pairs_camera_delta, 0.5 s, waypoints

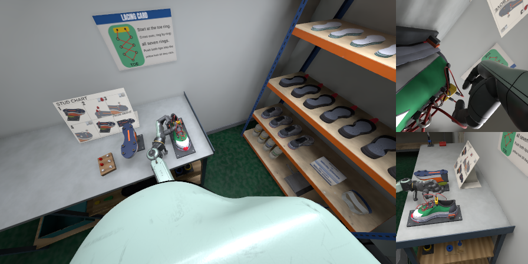R -156 -82 869, 74 -62 28, -67 -65 35, 17, tips 22 31 129, 23 81 130, 8 53 90, -14 48 79. Base. Camera 822, 0 -59 -81

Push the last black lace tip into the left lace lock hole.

position x=-15 y=+9 z=-11 grip=-1 thumb thumb_x=+0 thumb_y=+1 thumb_z=-1 index index_x=+0 index_y=+0 index_z=+0 middle middle_x=+0 middle_y=+0 middle_z=+0 ring ring_x=+0 ring_y=+0 ring_z=+0 | base forward=+0 left=+0 turn_left=+0.0
